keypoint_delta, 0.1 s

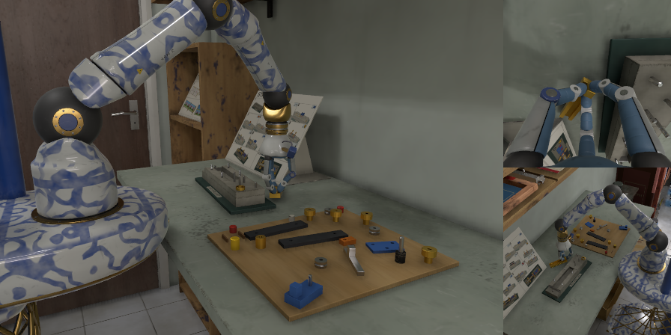R 64 317 1052, 0 100 0, -99 0 15, 7, tips 0 -9 145, 12 6 146, -11 5 146. Base. Camera 351, 0 24 97, 100 1 0

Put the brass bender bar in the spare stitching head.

R500489500496501501505501500t500514491i476490484m525492484
